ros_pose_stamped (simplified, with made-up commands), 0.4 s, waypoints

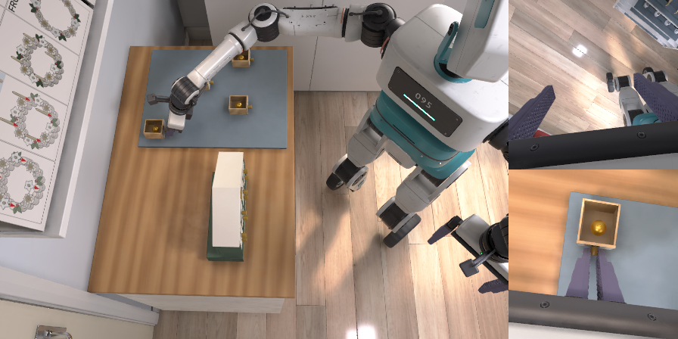R 615 -546 881, 27 -26 -93, -68 -73 0, 11. L 377 315 1184, 0 0 -100, 0 -100 0, 128. Base. Camera 801 175 2126, -23 -31 -92, -76 65 -3
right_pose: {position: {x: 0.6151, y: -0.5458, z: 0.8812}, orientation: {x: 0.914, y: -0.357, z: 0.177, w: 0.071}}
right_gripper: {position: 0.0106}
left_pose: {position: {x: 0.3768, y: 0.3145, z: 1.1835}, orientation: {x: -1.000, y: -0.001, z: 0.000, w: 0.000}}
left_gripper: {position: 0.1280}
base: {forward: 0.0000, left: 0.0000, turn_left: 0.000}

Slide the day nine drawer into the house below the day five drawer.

right_pose: {position: {x: 0.5986, y: -0.5259, z: 0.9335}, orientation: {x: 0.914, y: -0.358, z: 0.178, w: 0.072}}
right_gripper: {position: 0.0000}
left_pose: {position: {x: 0.3762, y: 0.3150, z: 1.1830}, orientation: {x: -1.000, y: -0.001, z: 0.000, w: 0.000}}
base: {forward: 0.0000, left: 0.0000, turn_left: 0.001}
